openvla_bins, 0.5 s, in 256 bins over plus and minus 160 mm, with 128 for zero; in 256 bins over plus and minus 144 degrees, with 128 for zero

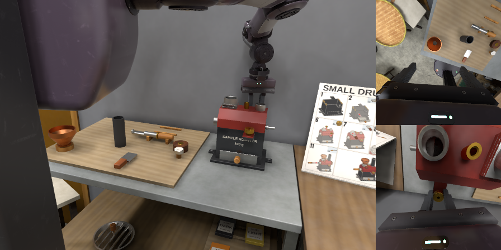R 245 -51 950, -1 93 36, -100 -4 6, 24. L -413 -224 799, -2 93 36, 100 4 -5, 110. Base. Camera 439, 2 -93 -36

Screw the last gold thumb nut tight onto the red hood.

128 128 133 128 138 132 45 128 128 128 128 128 128 255 128 128 128
